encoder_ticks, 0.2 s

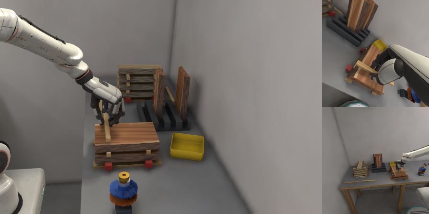R joints -55 -5 127 -58 53 70, 406 330 141, -1 0 -100, 100 0 -1, 11, tips 21 48 177, 34 81 178, 9 81 178, -14 60 80, -31 59 73. Torso joints 478. Base. Camera 355 -755 741, 21 87 -44, 98 -20 8
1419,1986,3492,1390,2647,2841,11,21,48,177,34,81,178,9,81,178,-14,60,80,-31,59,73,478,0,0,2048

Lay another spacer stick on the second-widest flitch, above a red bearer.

1419,1996,3496,1381,2639,2863,0,22,59,174,33,75,176,8,76,176,-14,61,79,-30,59,73,478,0,0,2048
